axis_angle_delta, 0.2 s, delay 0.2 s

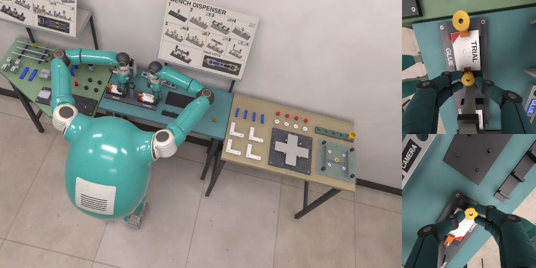R 469 -86 860, -5 -3 -100, -80 -59 6, 16, tips 0 -15 144, 12 18 146, -12 17 146. L 468 93 863, -5 0 -100, 99 -15 -5, 21, tips 0 19 145, 12 -19 146, -12 -18 146. Base. Camera -600 -367 2462, 49 -1 -87, 21 -97 13

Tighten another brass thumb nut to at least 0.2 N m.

right position: 0.1 -0.2 0.0; rotation: 0.00 0.00 -1.00 48.1; gripper: 0.1; thumb: 0.0 0.8 -0.3; index: 0.0 -0.8 -0.2; middle: 0.0 -0.8 -0.2
left position: 0.0 0.2 -0.1; rotation: 0.00 0.00 1.00 35.3; gripper: 0.0; thumb: 0.0 -2.0 -0.8; index: 0.0 1.5 -0.5; middle: 0.0 1.6 -0.6
base: 0.0 0.0 0.0
